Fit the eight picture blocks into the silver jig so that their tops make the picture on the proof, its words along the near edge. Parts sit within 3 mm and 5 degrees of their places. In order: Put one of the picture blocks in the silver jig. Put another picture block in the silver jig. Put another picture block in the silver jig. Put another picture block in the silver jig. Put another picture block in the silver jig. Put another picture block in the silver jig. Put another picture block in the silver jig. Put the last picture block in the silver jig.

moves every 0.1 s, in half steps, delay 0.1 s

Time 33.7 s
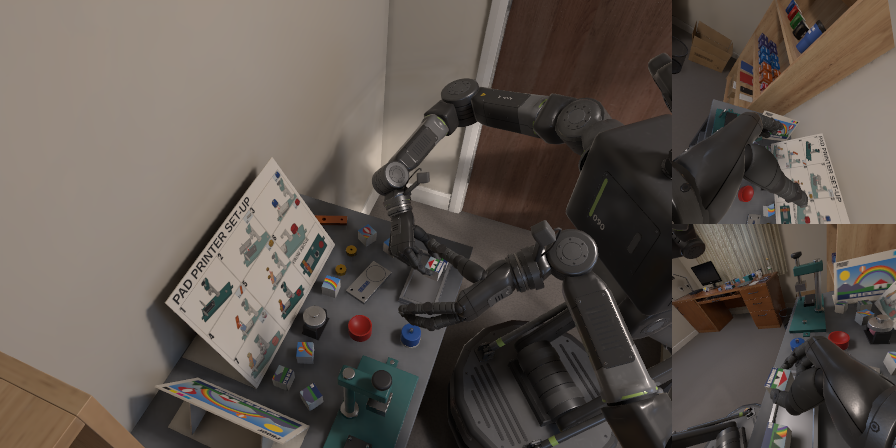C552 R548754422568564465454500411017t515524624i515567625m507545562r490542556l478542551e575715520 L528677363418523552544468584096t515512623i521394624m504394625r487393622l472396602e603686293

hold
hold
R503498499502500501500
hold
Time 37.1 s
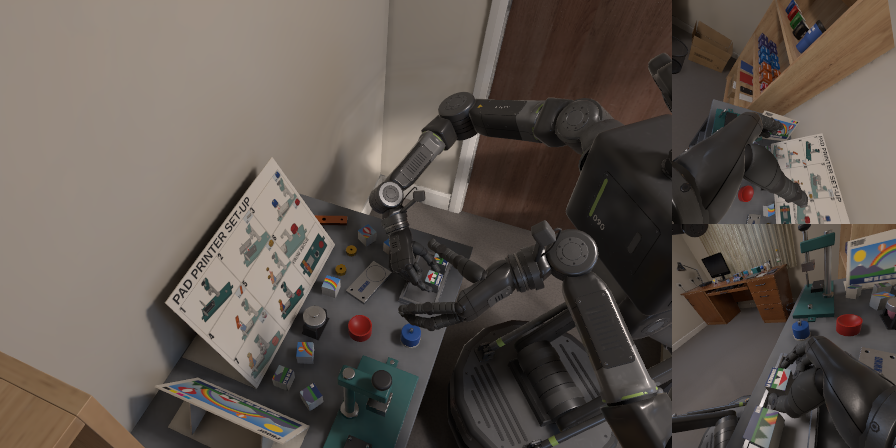C552 R549767422570564469459500409028t515517624i515576626m507543571r490540562l478540555e575722515 L528677363418523552544468584096t515512623i521394624m504394625r487393622l472396602e603686293

R503470499r500500502l500499504e496482509
R498456504501504503500r500500502
R489448513503508504500
R468454535503514508500
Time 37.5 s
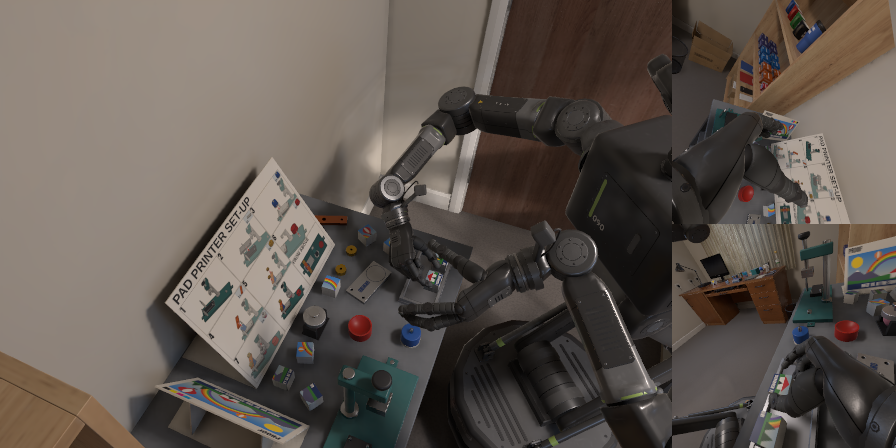C552 R548761422569565468457500410027t515518624i515576626m507544574r490540566l478539559e574719517 L528677363418523552544468584096t515512623i521394624m504394625r487393622l472396602e603687293

R447466559506518512500
R434476573507522512500
R431480575509524513500
R431484575509526513500
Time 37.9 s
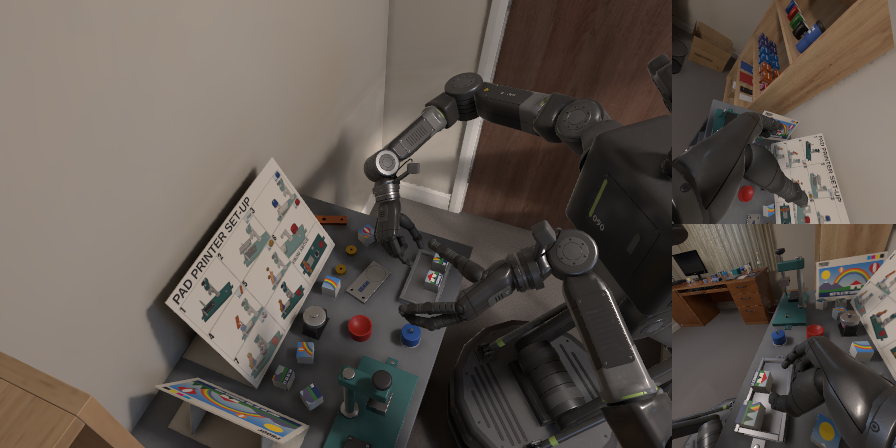C552 R537755434559571462446500416027t515518624i515576626m507544574r490540566l478539559e577712523 L528677363418523552544468584096t515512623i521394624m504394625r487393622l472396602e603687293

R433486575511528514500
R433486575511528514500e516468521
R434488573512526512500
R432492572512526512500
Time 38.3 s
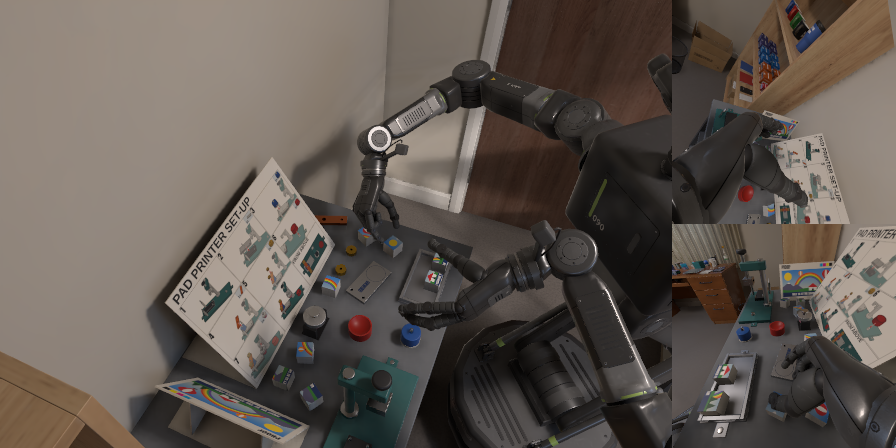C552 R522753449544579457431500428027t515518624i515576626m507544574r490540566l478539559e581706528 L528677363418523552544468584096t515512623i521394624m504394625r487393622l472396602e603687293

R437498567511522510500
R457514544510516507500
R480526519506510505500
R496522503503506504500
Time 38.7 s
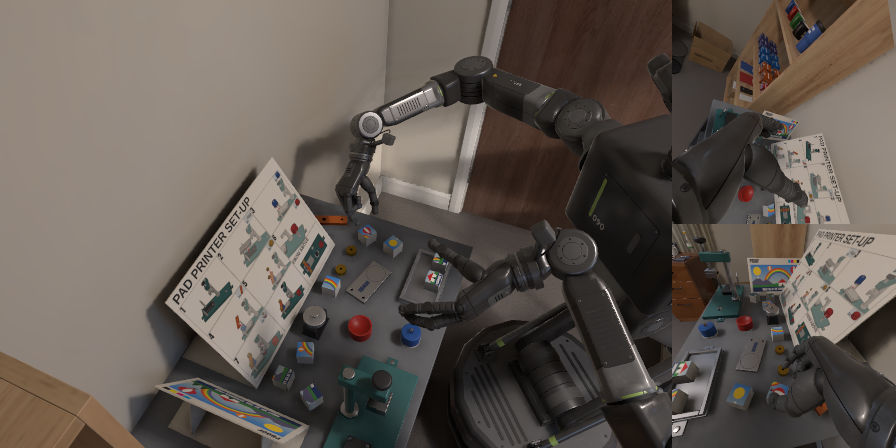C552 R511754461534584458422500438027t515518624i515576626m507544574r490540566l478539559e582704529 L528677363418523552544468584096t515512623i521394624m504394625r487393622l472396602e603687293

hold
hold
hold
R503498499
R504512497t500496500i500504500
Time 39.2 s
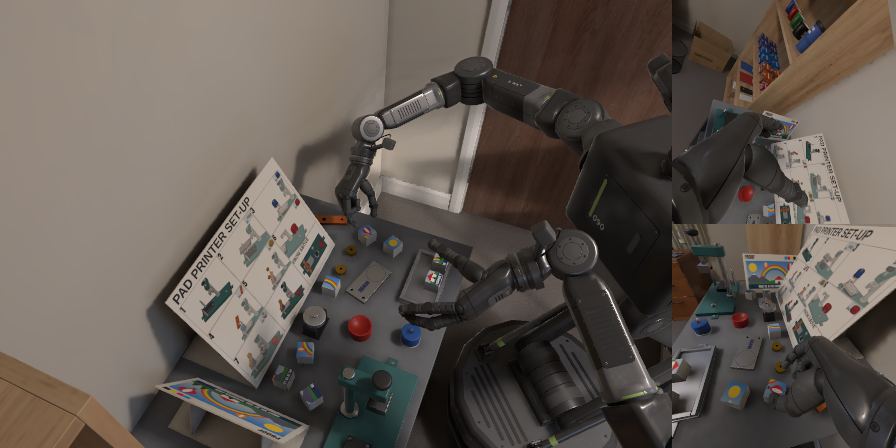C552 R510757461532585458420500439027t515518624i515576626m507544574r490540566l478539559e583705529 L528677363418523552544468584096t515512623i521394624m504394625r487393622l472396602e603687293

R508538493500502500500
R511554492
R511556492
R505538494
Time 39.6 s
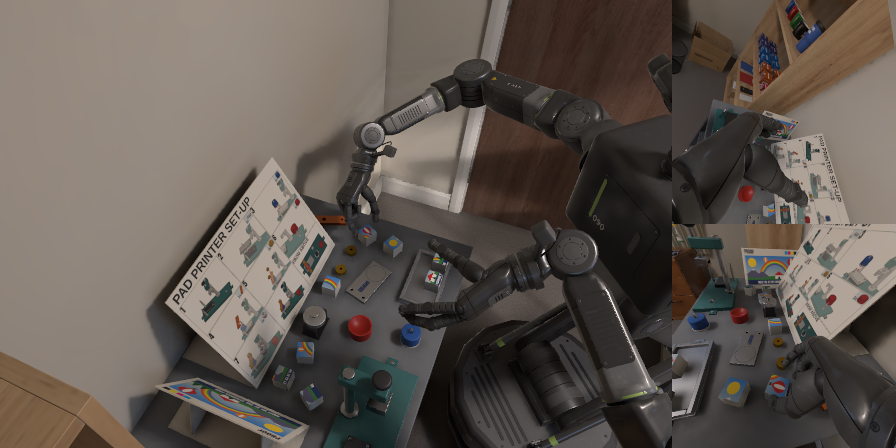C552 R511763460532585457420500440032t515514624i515579626m507544574r490540566l478539559e583707529 L528677363418523552544468584096t515512623i521394624m504394625r487393622l472396602e603687293

R504518495
hold
hold
hold
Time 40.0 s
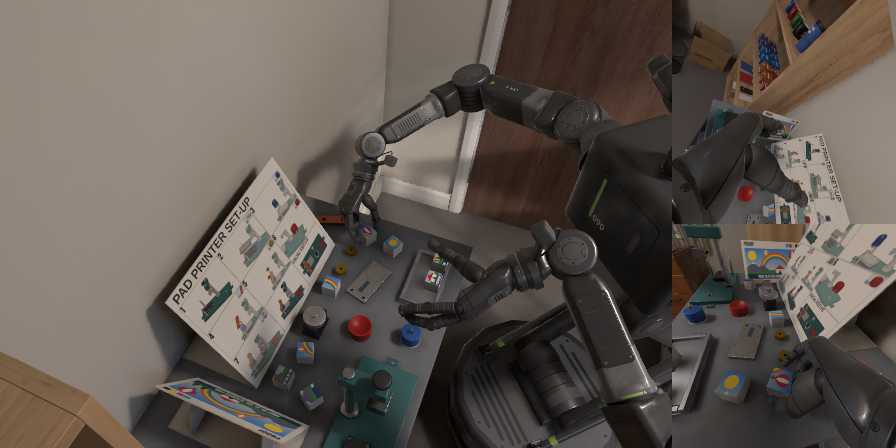C552 R512769460532585457420500440032t515514624i515579626m507544574r490540566l478539559e583709528 L528677363418523552544468584096t515512623i521394624m504394625r487393622l472396602e603687293

Rt500506500i500495500
hold
Ri500495500
Rt500504500i500495500
Rt500504500i500495500
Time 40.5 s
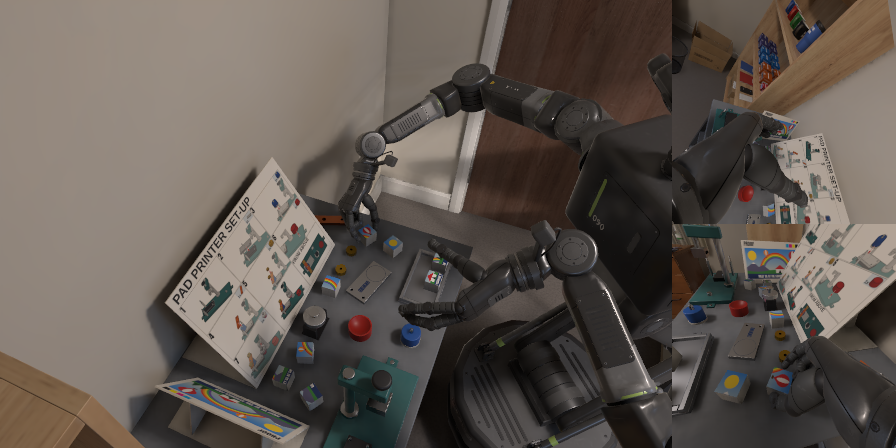C552 R512769460532585457420500440025t515519624i515575626m507544574r490540566l478539559e583709528 L528677363418523552544468584096t515512623i521394624m504394625r487393622l472396602e603687293

Ri500495500
Rt500504500i500495500
Rt500501500i500499500
Rt501514497i502486496m500500499r500500499l501500499
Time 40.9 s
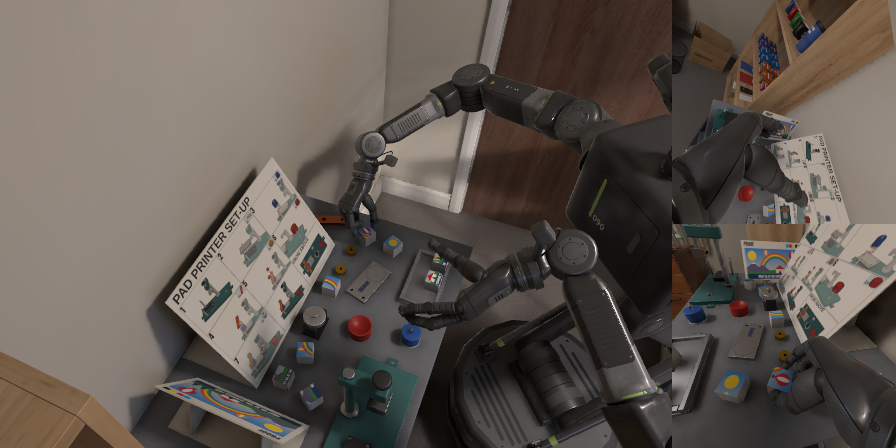C552 R512769460532585457420500440019t515522625i515570626m507544574r490540566l478539559e583709528 L528677363418523552544468584096t515512623i521394624m504394625r487393622l472396602e603687293

Rt502528491i504472490m500500497r500500497l501500497
Rt504538484i506463483
Rm500500497r500500497
R501484498t504537485i506463483m500500497r500500497l501501498
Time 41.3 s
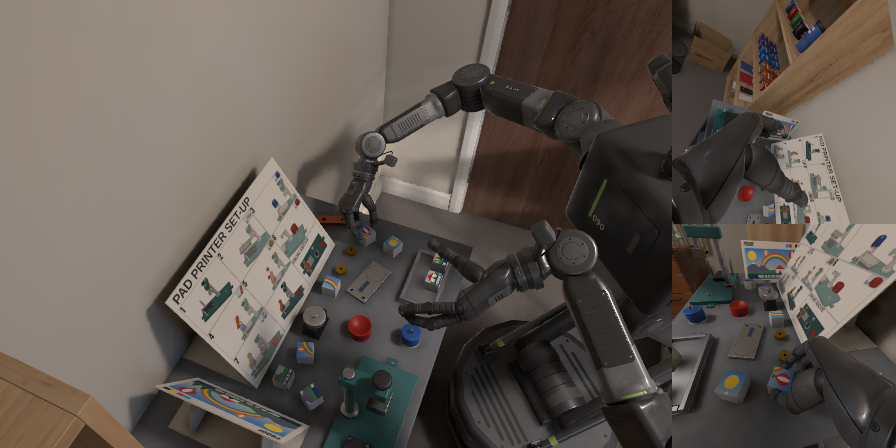C552 R512769460532585457420500440016t515525624i515568625m507544571r490540563l479539557e583709528 L528677363418523552544468584096t515512623i521394624m504394625r487393622l472396602e603687293

R501464498m500500497l501501498
R514446489502494501500m500500497r500500497l500501498
R539442474500484500500
R560450462500476500500m500500497r500501497l500500498e506476510
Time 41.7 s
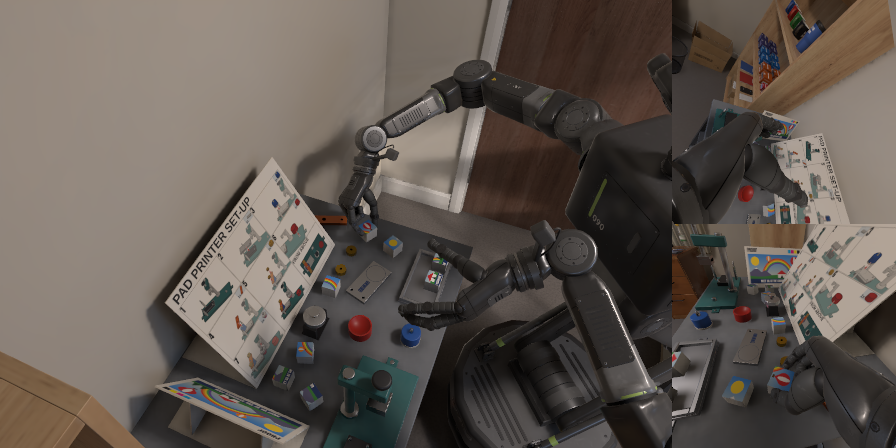C552 R513762458533585459421500438016t515525624i515568625m507544567r490540560l479540554e583707529 L528677363418523552544468584096t515512623i521394624m504394625r487393622l472396602e603687293

R570468456500470500500e504482506
R573480453500468500500m500500497r500501498l500501498
R581488448501466498500
R585488443500464500500m500501498r500501498l500501499
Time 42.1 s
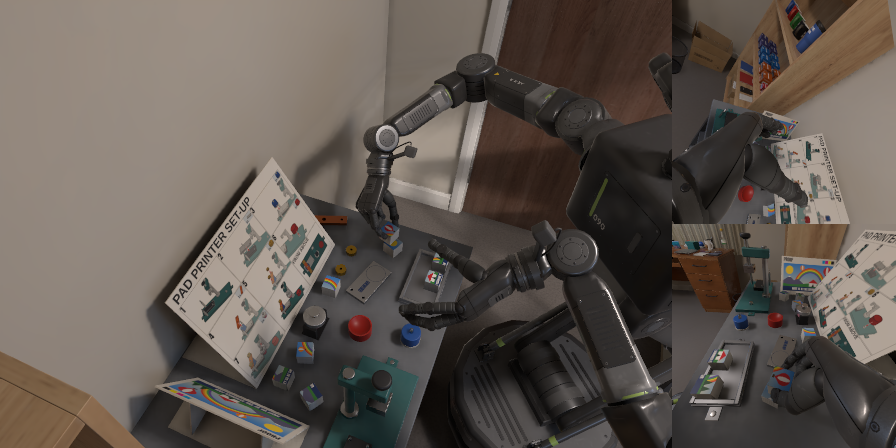C552 R527756450540585466436500423016t515525624i515568625m507544564r490541558l479541552e584704530 L528677363418523552544468584096t515512623i521394624m504394625r487393622l472396602e603686293

R590490441500464500500
R580498449498468499500
R558510463499476497500r499502499l500501499
R532514480500486500500
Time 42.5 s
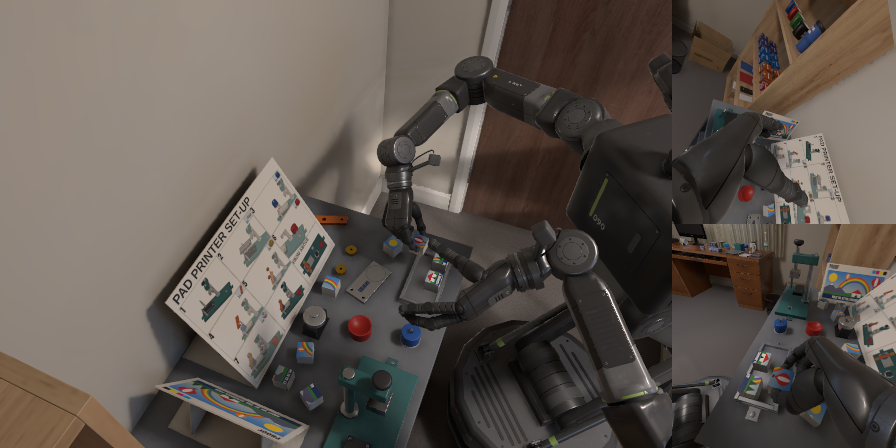C552 R544755440547585476455500410016t515525624i515568625m507545563r490542556l478541552e583705529 L528677363418523552544468584096t515512623i521394624m504394625r487393622l472396602e603686293

R513508491
hold
R501498498
hold
R503500499
R502510501
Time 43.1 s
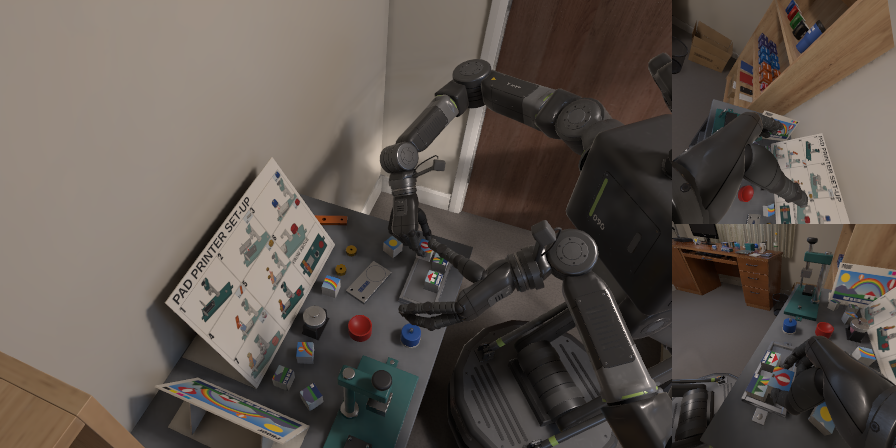C552 R546757438548585478459500409016t515525624i515568625m507545563r490543556l478542551e582706528 L528677363418523552544468584096t515512623i521394624m504394625r487393622l472396602e603686293

R504522502
R504528502
R504526500
R508516497
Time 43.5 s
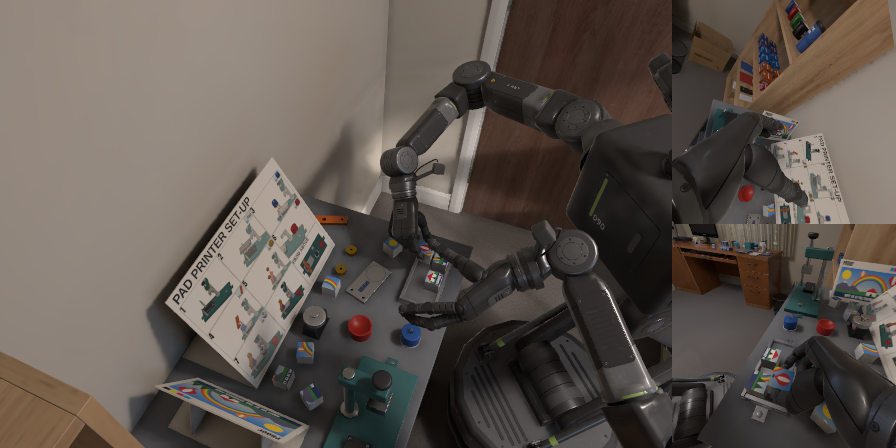C552 R547761438548585478459500409016t515525624i515568625m507545563r490543556l478542551e583708528 L528677363418523552544468584096t515512623i521394624m504394625r487393622l472396602e603686293

R512506494
R512502494
R506502496
R504506502
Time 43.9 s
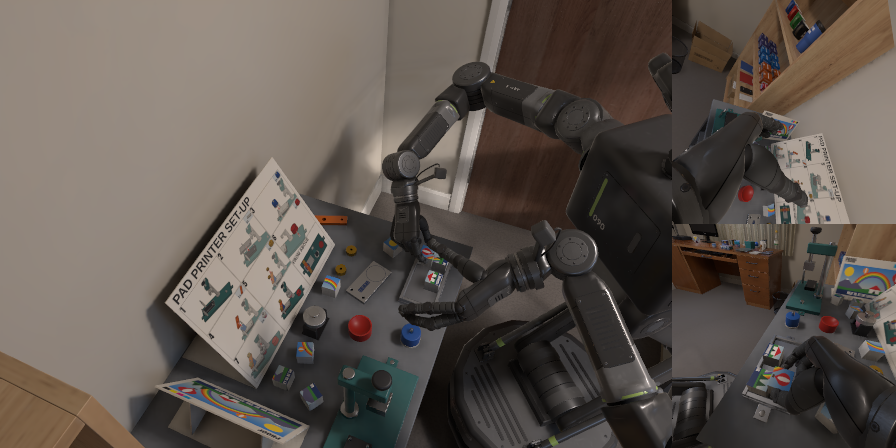C552 R548763438548585478459500409016t515525624i515568625m507545563r490543556l478542551e583708528 L528677363418523552544468584096t515512623i521394624m504394625r487393622l472396602e603686293

R503510504
R502512505
R502512505
R503508504
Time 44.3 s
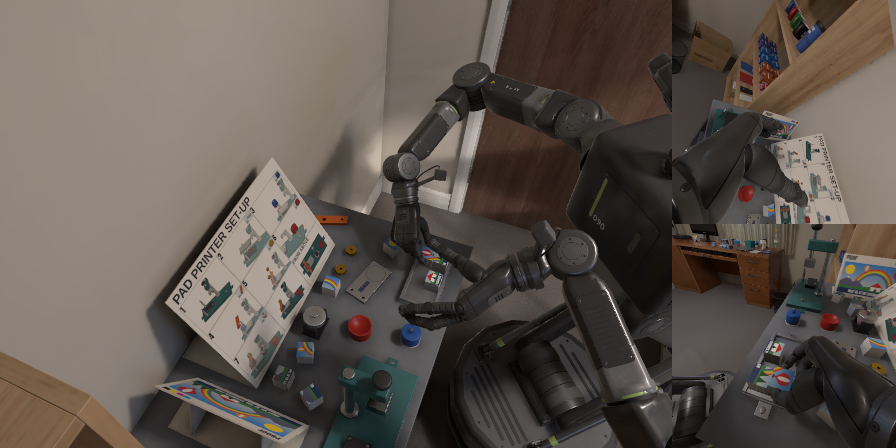C552 R548766439548585478459500409016t515525624i515568625m507545563r490543556l478542551e583709528 L528677363418523552544468584096t515512623i521394624m504394625r487393622l472396602e603686293

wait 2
Rt502520494i503480494
Rt500499500i500499500
Ri500501500
Rt500499500i500501500
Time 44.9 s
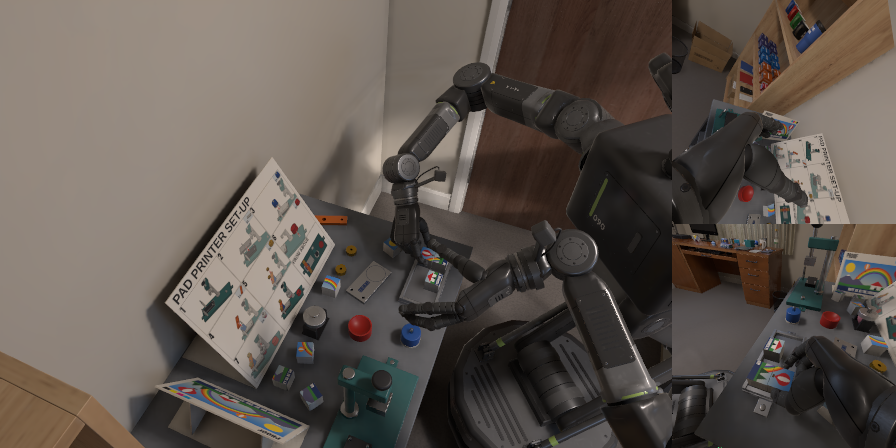C552 R548767439548585478459500409017t515524624i515569625m507545563r490543556l478542551e584709528 L528677363418523552544468584096t515512623i521394624m504394625r487393622l472396602e603686293

Rt500499500i500502500
Rt500498500i500502500
Rt500491500i500508500m500499504r500498504l501498502
Rt500493500m500498507l500499502
Rt500496500i500504500m499499509r500498507l500499504
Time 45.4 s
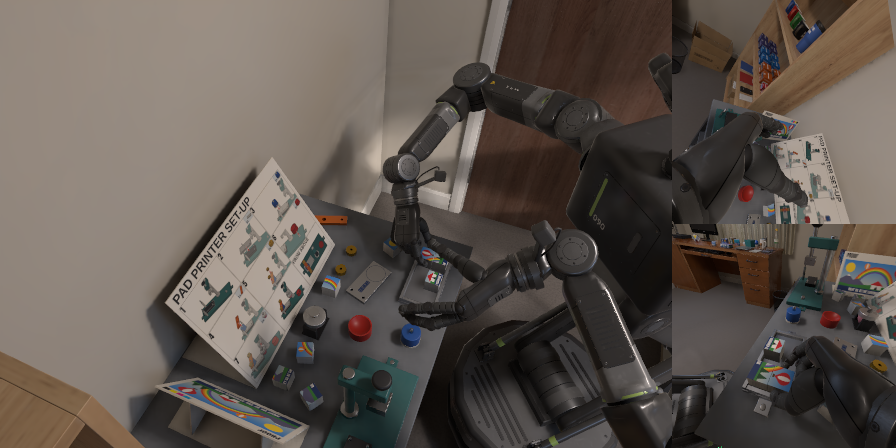C552 R548767439548585478459500409024t515520624i515573625m507544563r490543556l478542551e584709528 L528677363418523552544468584096t515512623i521394624m504394625r487393622l472396602e603686293

Rr500500504l500499503
R501482498m500501504r500500504l501497504
R501454498m500500502l501498503
R494428495502506501500m500500502r500500502l501500504
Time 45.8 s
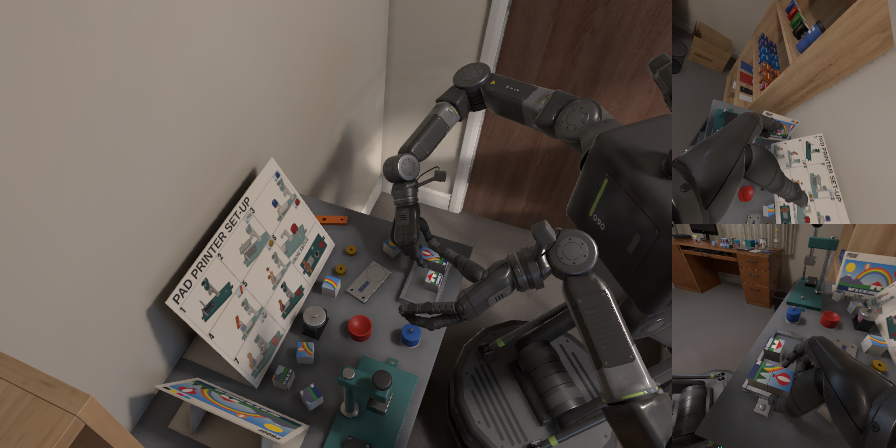C552 R548766439548585478459500409030t515516624i515578625m506543572r490541563l478540556e584709528 L528677363418523552544468584096t515512623i521394624m504394625r487393622l472396602e603686293

R482414491503516504500r500500502
R469418485503524508500l500500502
R463432485505530509500r500499501
R469454485504526506500
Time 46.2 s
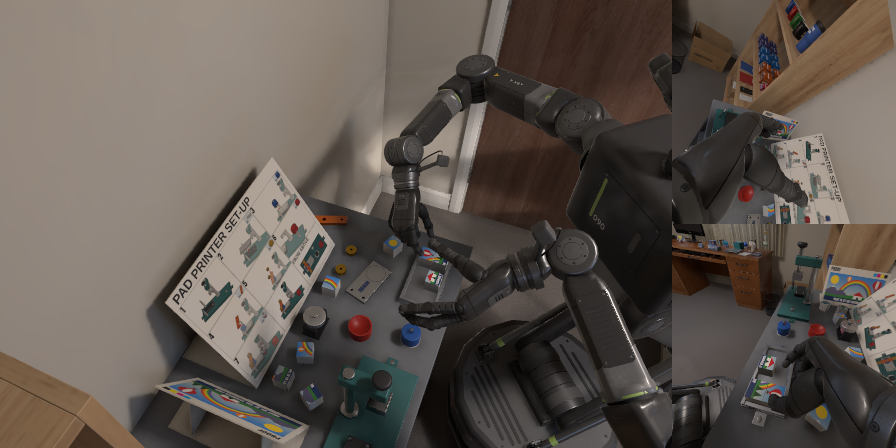C552 R545751438543587475451500413029t515516624i515578625m506543574r490541565l479539559e584704530 L528677363418523552544468584096t515512623i521394624m504394625r487393622l472396602e603686293

R484478492503514504500
R497494496
hold
hold
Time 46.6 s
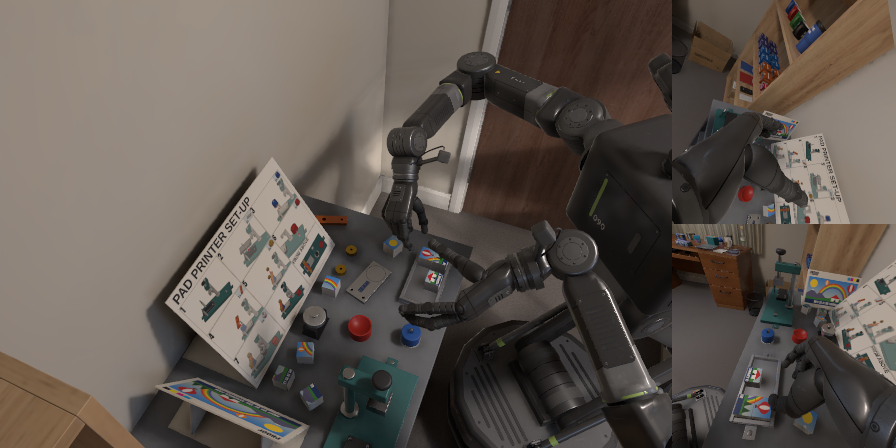C552 R540746436538588472441500419029t515516624i515578625m506543574r490540566l478539560e584702530 L528677363418523552544468584096t515512623i521394624m504394625r487393622l472396602e603686293

hold
hold
R503500499
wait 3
Ri500501500
Rt500494501i500508501
Rt500484501i500518500
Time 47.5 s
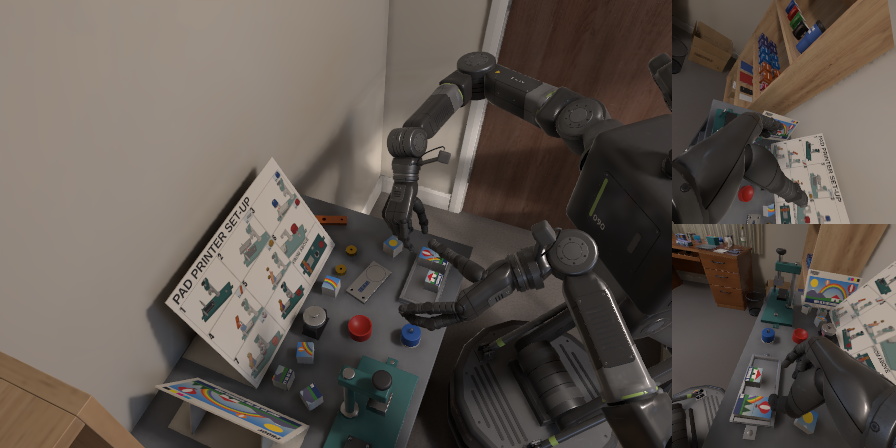C552 R540746436538588472441500419030t515516624i515578626m506543574r490540566l478539560e584702530 L528677363418523552544468584096t515512623i521394624m504394625r487393622l472396602e603686293

Rt500476499i500521499
Rt500478498i500519498
Ri500511498
hold
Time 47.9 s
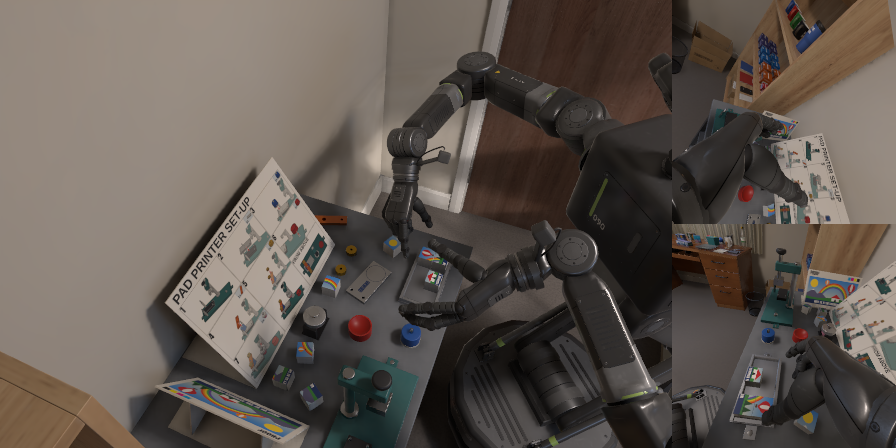C552 R540746436538588472441500419067t515491624i515603624m506543574r490540566l478539560e584702530 L528677363418523552544468584096t515512623i521394624m504394625r487393622l472396602e603686293

hold
hold
R491472496500510500500t500509501i500495501e497486501
R475448492500522500500t500515502i500490502
R451446486500532500500t500515499i500488501
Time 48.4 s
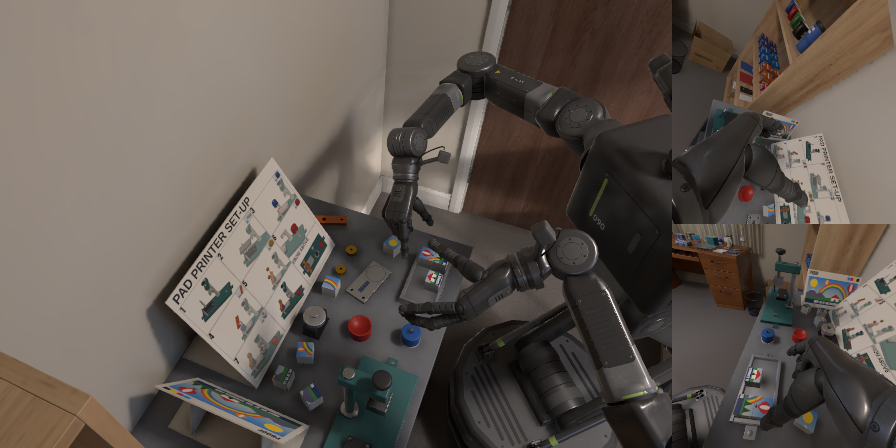C552 R540745436538588472439500421069t515490624i515604624m506543574r490540566l478539560e583701530 L528677363418523552544468584096t515512623i521394624m504394625r487393622l472396602e603686293

R439466480500538500500t500511493i500487495
R431480478500540500500t500511487i500489491
R433488479499540502500t501510484i501489484
R437494479500540500500t500505491i501490487
